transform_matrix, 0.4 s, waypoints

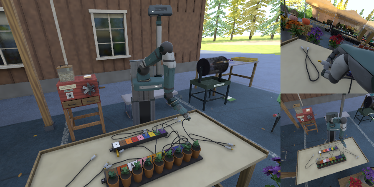R 482 260 134, 16 42 -89, 98 7 20, 2, tips 18 34 106, 19 56 108, 7 46 61. Base. Camera 1317 -181 712, -93 10 -37, 13 99 -5
matrix: -0.149 0.976 0.156 0.482 0.903 0.071 0.424 0.260 0.403 0.204 -0.892 0.134; gripper: 0.002; thumb: 0.018 0.034 0.106; index: 0.019 0.056 0.108; middle: 0.007 0.046 0.061
base: 0.000 0.000 0.000

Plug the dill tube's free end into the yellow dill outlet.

matrix: -0.397 0.878 0.267 0.504 0.914 0.352 0.201 0.241 0.082 0.323 -0.943 0.235; gripper: 0.000; thumb: 0.019 0.044 0.101; index: 0.021 0.046 0.102; middle: 0.007 0.046 0.062
